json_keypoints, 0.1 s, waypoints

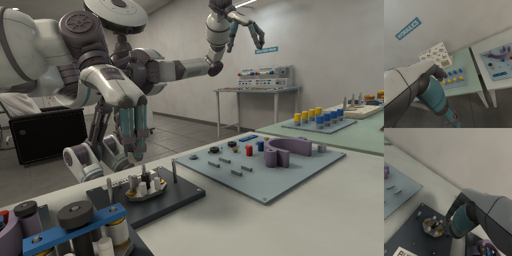R 603 -393 109, 1 1 -100, 94 -34 1, 6, tips 22 40 153, 24 76 155, 9 56 79. L 538 379 348, 0 0 -100, -100 0 0, 119, tips 22 14 152, 30 -130 154, 6 -130 154. Camera 941 -677 241, -55 80 -23, 83 55 -7
{"right": {"points": [601.2, -394.3, 229.0, 590.4, -389.1, 108.9, 614.7, -397.8, 109.1], "thumb": [21.6, 40.0, 152.9], "index": [24.1, 76.2, 154.6], "middle": [9.1, 56.3, 78.9]}, "left": {"points": [537.8, 379.2, 467.8, 468.6, 379.2, 347.6, 607.6, 379.2, 347.9], "thumb": [21.5, 13.6, 151.9], "index": [29.9, -129.6, 153.6], "middle": [5.8, -130.1, 154.5]}}

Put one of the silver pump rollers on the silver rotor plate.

{"right": {"points": [597.5, -405.9, 215.7, 589.1, -402.8, 95.6, 607.9, -409.6, 95.8], "thumb": [22.5, 50.1, 150.4], "index": [25.6, 65.3, 151.5], "middle": [9.1, 56.4, 79.0]}, "left": {"points": [539.7, 379.3, 467.2, 470.1, 379.3, 347.3, 609.1, 379.3, 347.2]}}
